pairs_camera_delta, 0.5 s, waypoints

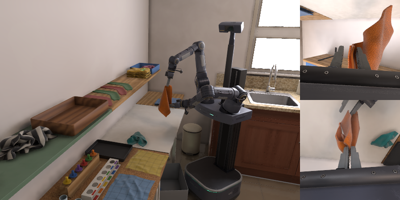R 158 -136 1972, -21 92 33, -4 33 -94, 4. L 199 45 2041, -70 7 71, -68 24 -70, 28. Base. Camera 1670, 1 -94 -33

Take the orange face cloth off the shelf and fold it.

R: position x=+0 y=+0 z=+0 rotation rx=+0.0 ry=+0.1 rz=+0.1 grip=-4 | L: position x=+0 y=+0 z=+0 grip=-28 | base forward=+0 left=+0 turn_left=+0.0
